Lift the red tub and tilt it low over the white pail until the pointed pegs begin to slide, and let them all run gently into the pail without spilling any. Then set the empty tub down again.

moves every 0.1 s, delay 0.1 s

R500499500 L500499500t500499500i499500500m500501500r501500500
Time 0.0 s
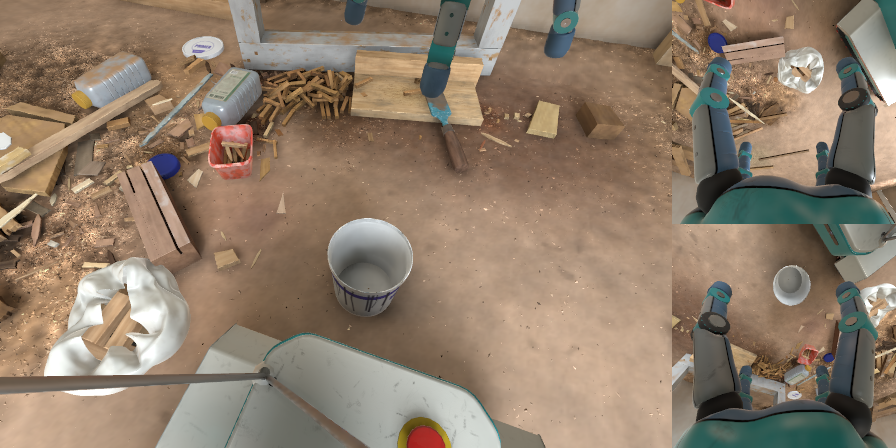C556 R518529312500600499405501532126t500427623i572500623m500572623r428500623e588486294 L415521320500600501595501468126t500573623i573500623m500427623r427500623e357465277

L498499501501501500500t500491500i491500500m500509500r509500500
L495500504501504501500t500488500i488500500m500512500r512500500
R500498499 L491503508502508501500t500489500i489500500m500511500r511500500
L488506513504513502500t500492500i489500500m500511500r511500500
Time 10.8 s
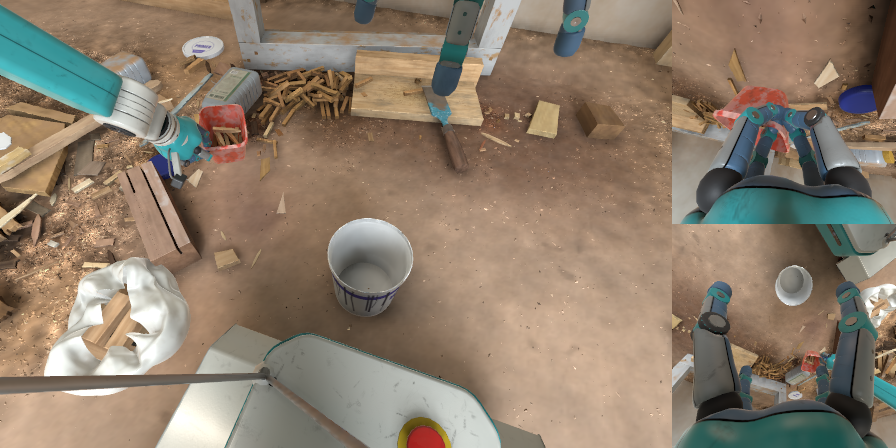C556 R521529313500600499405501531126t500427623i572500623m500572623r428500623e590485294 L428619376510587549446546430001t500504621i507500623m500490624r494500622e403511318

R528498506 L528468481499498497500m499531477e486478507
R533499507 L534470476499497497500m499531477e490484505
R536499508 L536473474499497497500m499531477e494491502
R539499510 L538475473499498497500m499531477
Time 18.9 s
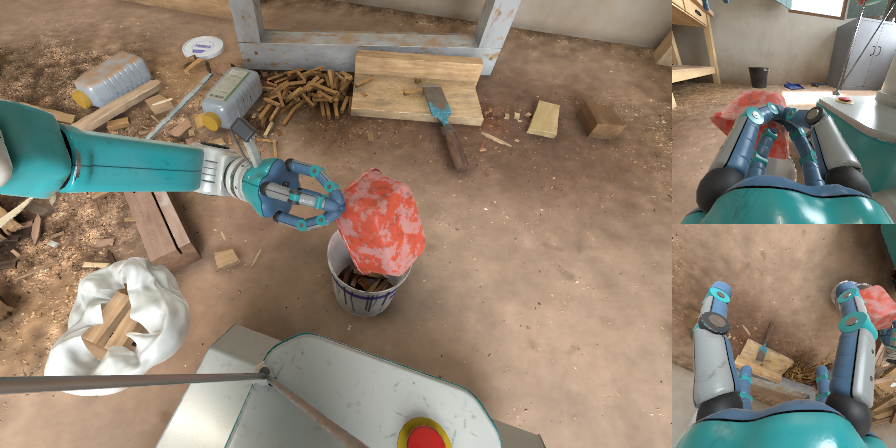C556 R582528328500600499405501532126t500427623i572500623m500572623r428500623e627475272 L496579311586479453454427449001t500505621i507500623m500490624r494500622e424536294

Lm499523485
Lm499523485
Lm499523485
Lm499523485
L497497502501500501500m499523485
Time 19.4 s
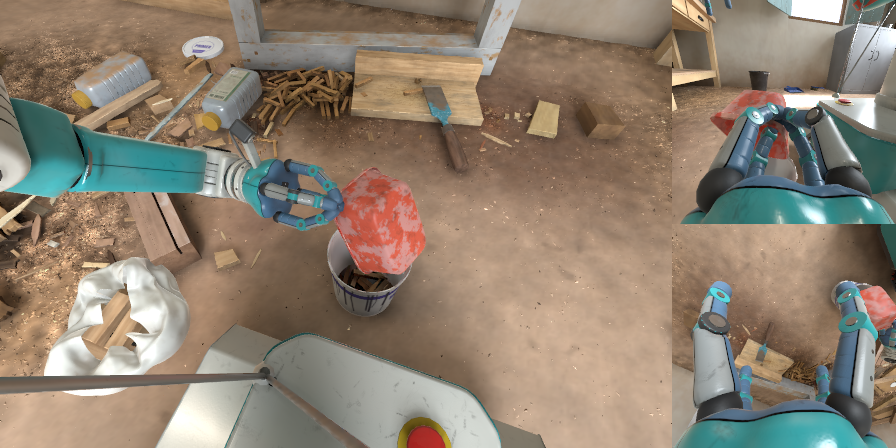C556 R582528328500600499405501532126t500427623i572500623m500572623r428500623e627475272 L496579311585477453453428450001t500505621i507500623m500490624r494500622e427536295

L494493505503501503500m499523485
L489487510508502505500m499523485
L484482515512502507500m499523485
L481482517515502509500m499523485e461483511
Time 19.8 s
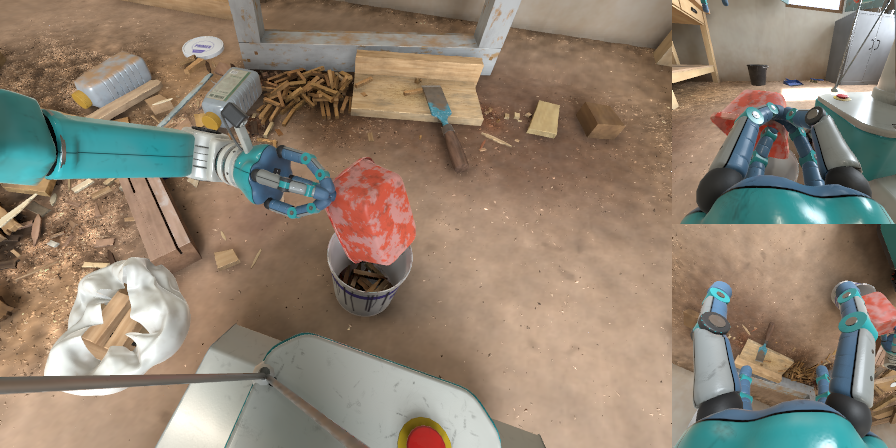C556 R582528328500600499405501532126t500427623i572500623m500572623r428500623e627475272 L493576314585486450456429445001t500505621i507500623m500490624r494500622e420535296

L480484518516502509500m499523485e465481513
L481487517516503509500m499523485
L482490517515503509500m499523485
L482491516516503510500m499523485
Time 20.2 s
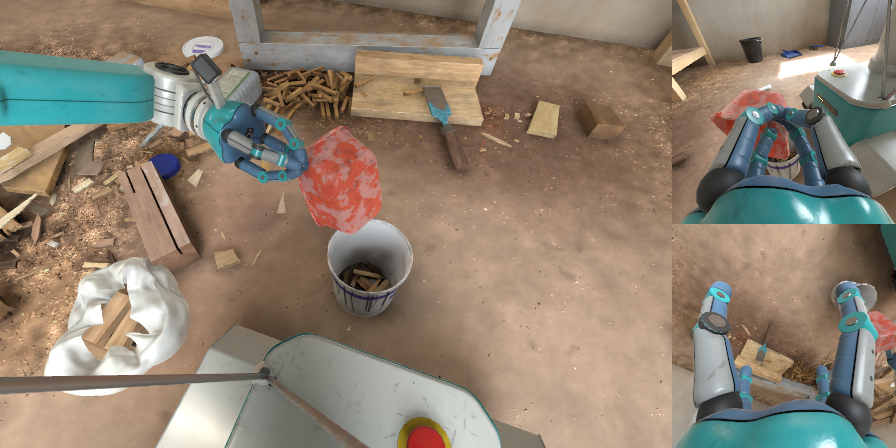C556 R582529328500600499405501532126t500427623i572500623m500572623r428500623e627475272 L484571322584510446463438431001t500505621i507500623m500490624r494500622e405527300

L482494515516502510500m499523485
L482496515516502509500m499523485
L483499515516503509500m499523485
L483500515516503510500m499523485
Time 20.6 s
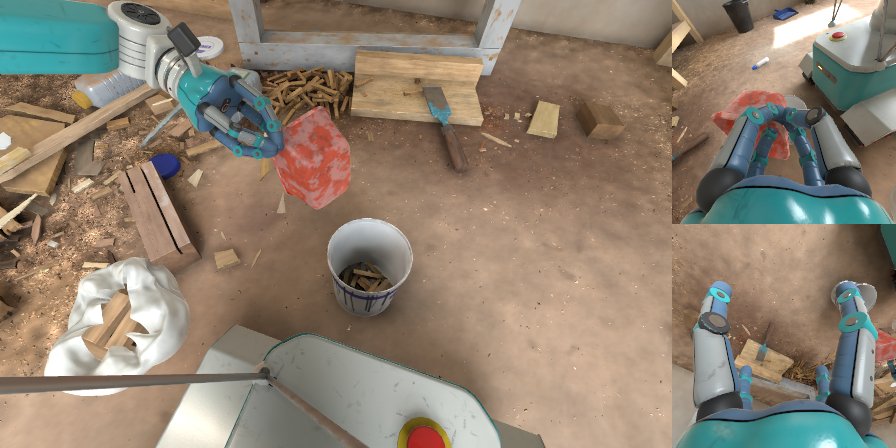C556 R582528328500600499405501532126t500427623i572500623m500572623r428500623e627475272 L476570329578535449468451419001t500505621i507500623m500490624r494500622e396519304

L483502515516502510500m499523485
L483504515516502510500m499523485
L483506515516503510500m499523485
L483507515516503510500m499523485
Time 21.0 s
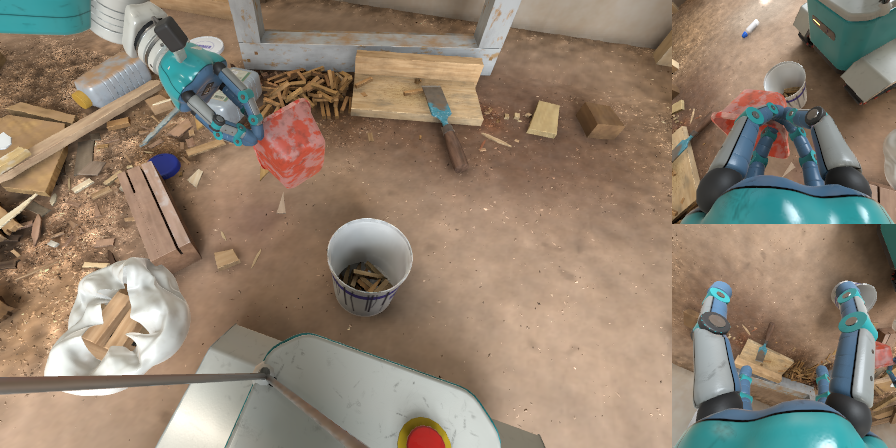C556 R582528328501600499405501532126t500427623i572500623m500572623r428500623e627475272 L469572335569558457472467410001t500505621i507500623m500490624r494500622e390512307

L482509515516502510500m499523485
L482511516516502510500m499523485
L482513516516503510500m499523485e495489505
L482514516516503510500m499523485
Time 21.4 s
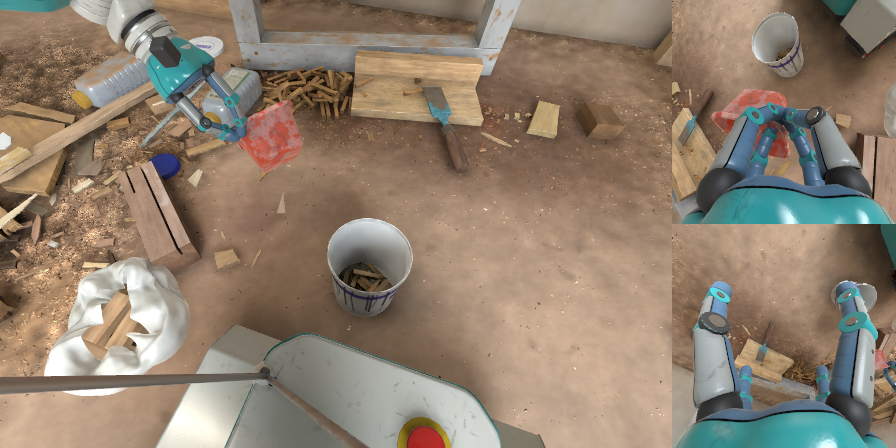C556 R582528328501600499405501532126t500427623i572500623m500572623r428500623e627475272 L461578343558576471472485405001t500505621i507500623m500490624r494500622e387507308

L480516517516502510500m499523485
L481519517515502510500m499523485
L480521517516502510500m499523485
L480522518516502510500m499523485
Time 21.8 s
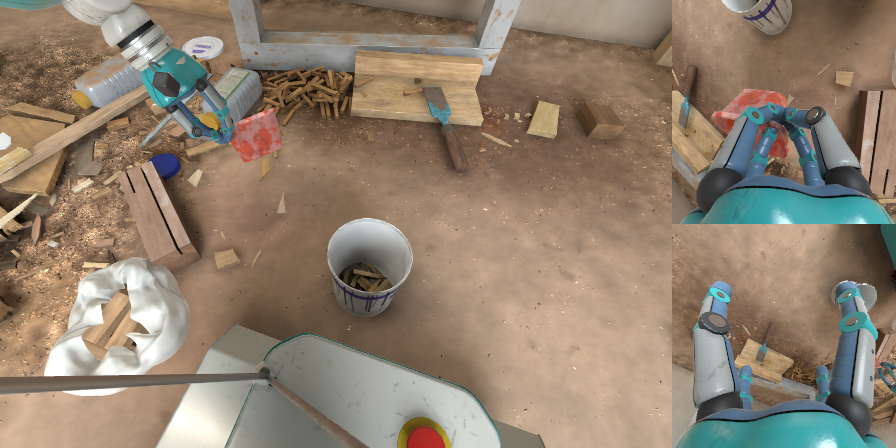C556 R582528328501600499405501532126t500427623i572500623m500572623r428500623e627475272 L452586351544589488469503405001t500505621i507500623m500490624r494500622e385505309

L480524518516502510500m499523485
L481526519516503510500t500488493i480500486m499524484r519500487
L480529519516503511500t500486491i478500484m499527481r522500484
L480531519516502511500t500485489i475500481m499529478r524500481
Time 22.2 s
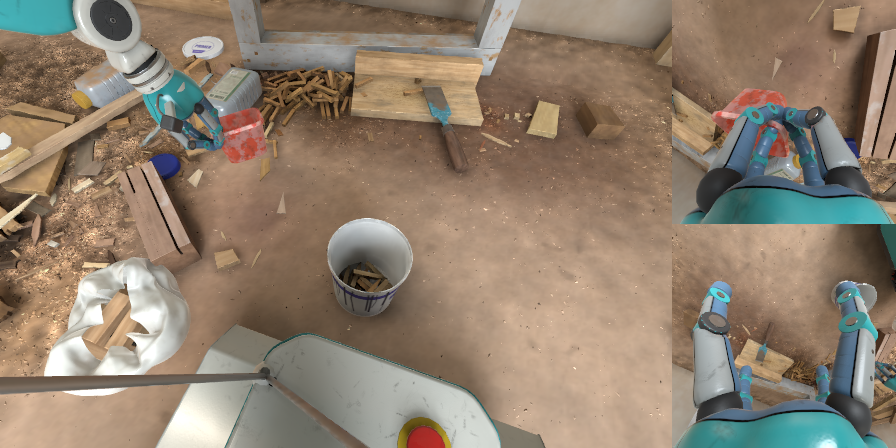C556 R582528328500600499405501532126t500427623i572500623m500572623r428500623e627475272 L442599360528595511463521410001t500505621i507500623m500490624r494500622e388508309

L480534519516502510500t500484488i474500479m499530477r526500480
L480537519516502510500m499530477
L481539519515502509500t500484489m499530477
L485536516511502506500m499530477
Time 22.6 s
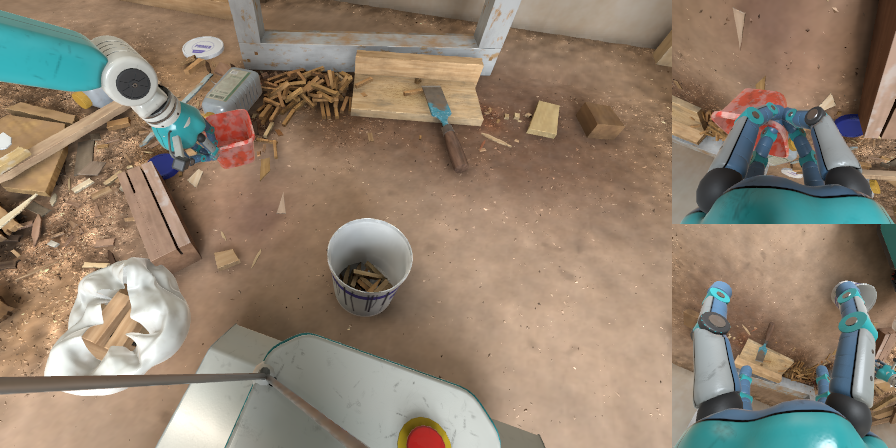C556 R582528328500600499405501532126t500427623i572500623m500572623r428500623e627475272 L434614368516594530456534416001t500504621i507500622m500490624r494500622e393515307

L488532512505501503500m499530477
L492525508m499530477
L496520505m499530477
L498516502i475500480m499529478r525500481
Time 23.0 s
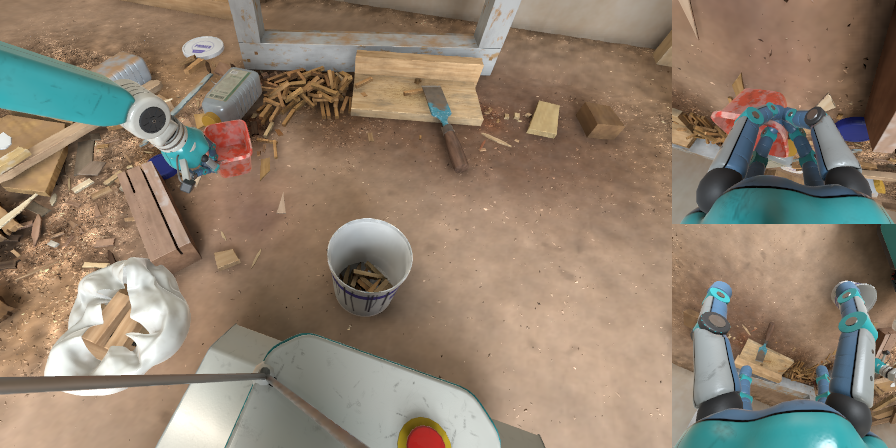C556 R582528328500600499405501532126t500427623i572500623m500572623r428500623e627475272 L429627373513593536454537419001t500504621i507500622m500490624r494500622e406522308

L499513501t500489493i481500487m499523485r519500487
L500508501m499523485
L500504500501500500500m499523485
L500501499m499523485
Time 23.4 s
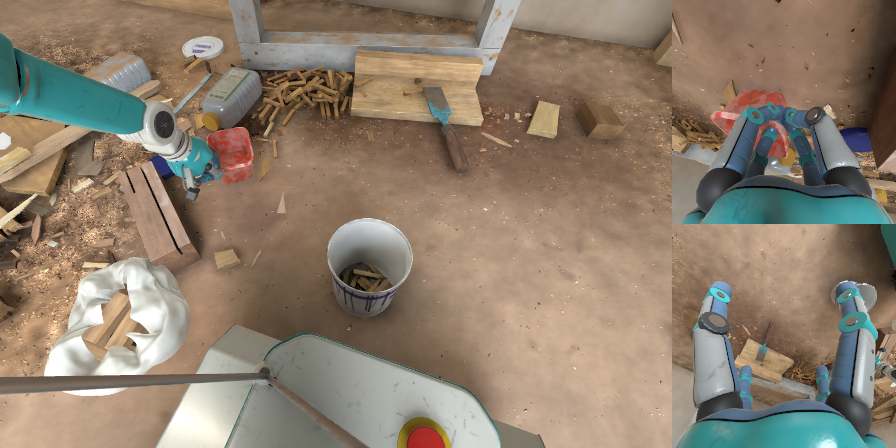C556 R582528328501600499405501532126t500427623i572500623m500572623r428500623e627475272 L429632373513593536454537419001t500505621i507500623m500490624r494500622e416526309

L500500499m499523485
Lm499523485
Lm499523485
Lt500490494i483500489m499521487r517500489
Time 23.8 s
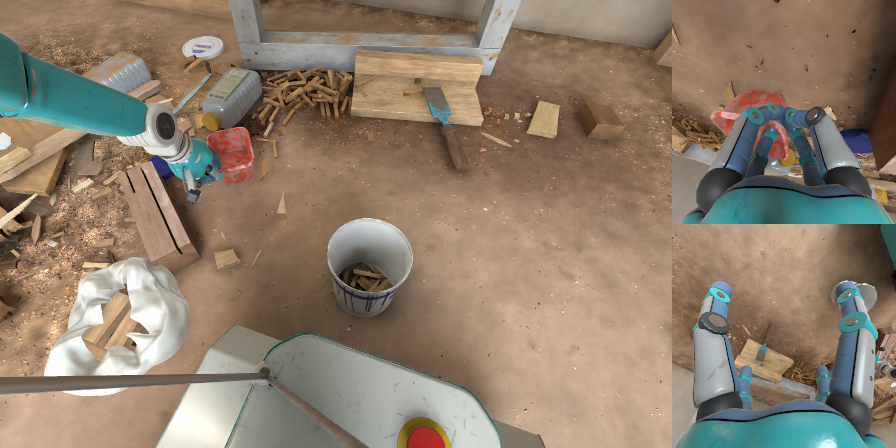C556 R582528328501600499405501532126t500427623i572500623m500572623r428500623e627475272 L429633373513592536454538420001t500505621i507500623m500490624r494500622e418526309

Lt500495498i492500496m500510495r508500496
Lt500501500i501500500m500499500r499500500
Lt500502500i502500500m500498500r498500500
Lt500503500i504500500m500498500r497500500
Lt500504500i504500500m500497499r496500500
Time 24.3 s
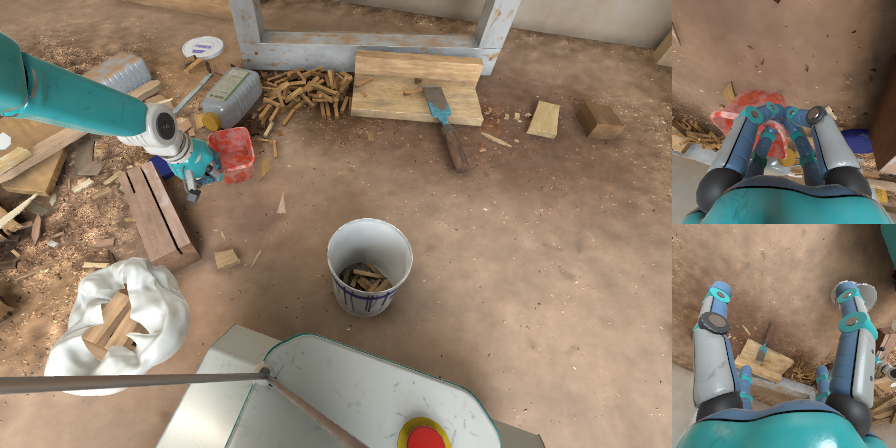C556 R582528328500600499405501532126t500427623i572500623m500572623r428500623e627475272 L429633373513592536454538420006t500507622i509500623m500487624r491500623e418526309

Lt500510500i510500500m500492499r490500500
Lt500514501i513500500m500488499r487500500
Lt500512501m500491499
Lm500495500
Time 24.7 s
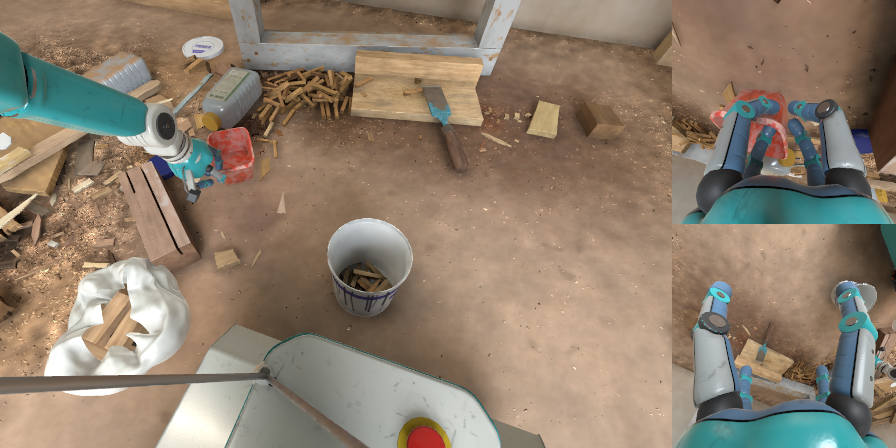C556 R582528328500600499405501532126t500427623i572500623m500572623r428500623e627475272 L429633373513592536454538420025t500518622i518500623m500480623r482500623e418526309

Lt500503500
hold
Lt500502500i502500500m500498500r498500500
L499495500t500510500i510500500m500490500r489500500
L499492498t500519500i518500500m500482500r481500500
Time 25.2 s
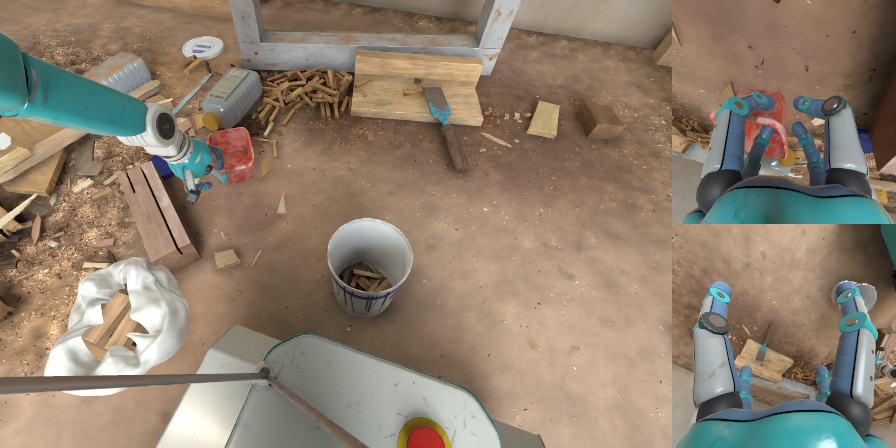C556 R582528328500600499405501532126t500427623i572500623m500572623r428500623e627475272 L429633373513592536454538420033t500523623i523500623m500477623r477500623e418526309

L498485493t500522500i522500500m500479500r478500500
L497477489499500500500m500484500
L495469486
L493461482i504500500r496500500
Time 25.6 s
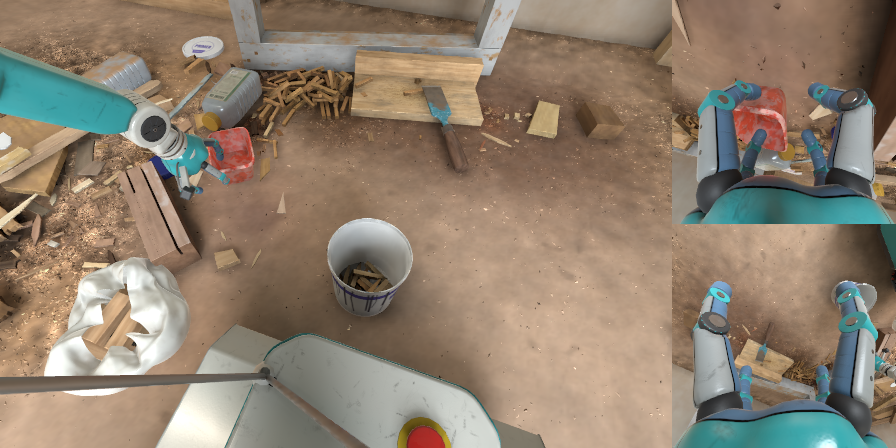C556 R582528328500600499405501532126t500427623i572500623m500572623r428500623e627475272 L428628371512593536454537420073t500544623i543500623m500458623r457500623e405522308

L492455478
L492454476
L494460477
L496471482
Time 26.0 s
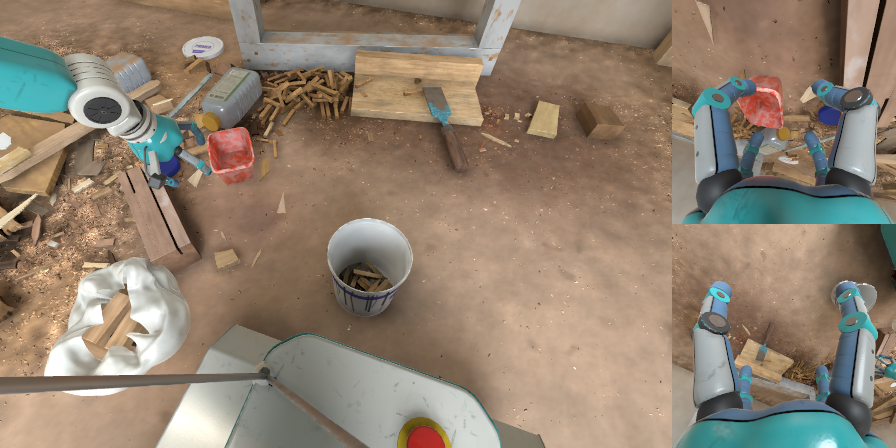C556 R582528328500600499405501532126t500427623i572500623m500572623r428500623e627475272 L425610362512593536454537419080t500547623i546500623m500454623r454500623e385512301

L498482489
L499492495
hold
hold
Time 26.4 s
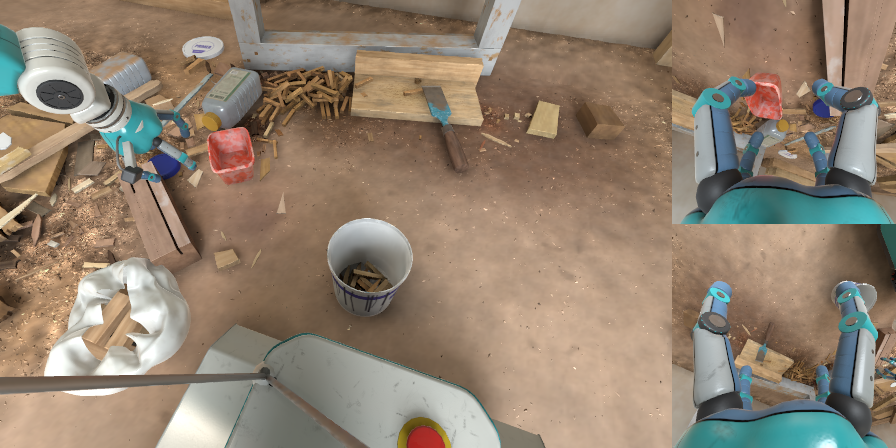C556 R582528328500600499405501532126t500427623i572500623m500572623r428500623e627475272 L423602357512593536454537419080t500547623i546500623m500454623r454500623e378506297

hold
hold
hold
hold
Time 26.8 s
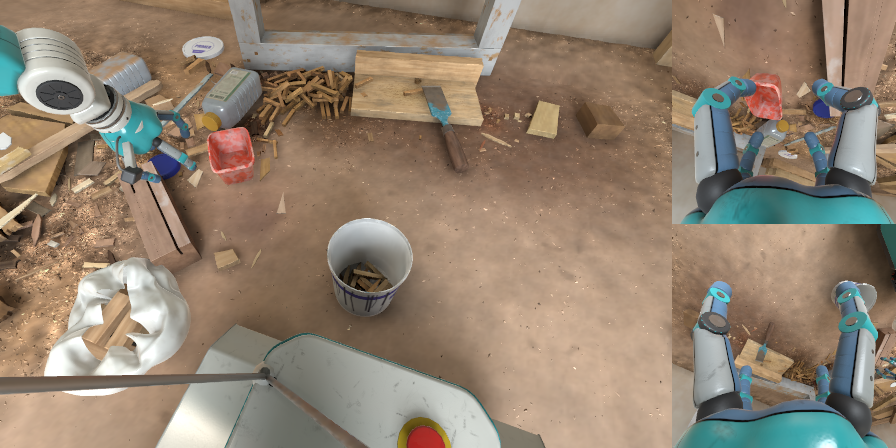C556 R582528328500600499405501532126t500427623i572500623m500572623r428500623e627475272 L423602357512593536454537419080t500547623i546500623m500454623r454500623e378506297

hold
L500498500
hold
hold
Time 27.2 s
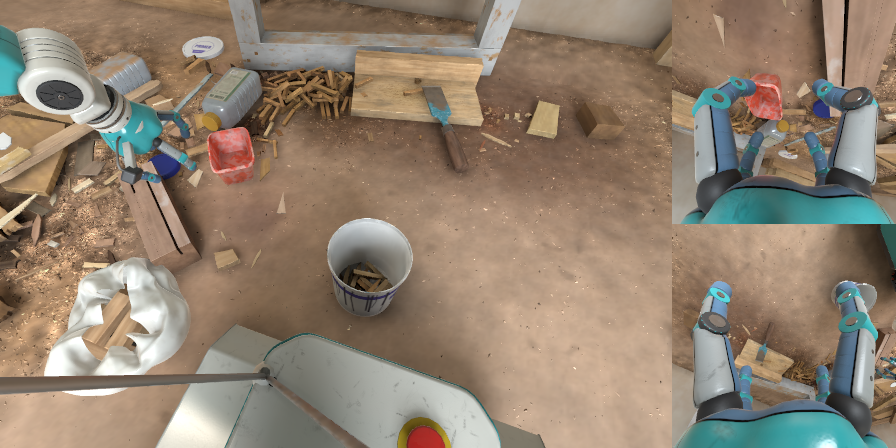C556 R582528328500600499405501532126t500427623i572500623m500572623r428500623e627475272 L423602357513593536454537419080t500547623i546500623m500454623r454500623e378506297

done
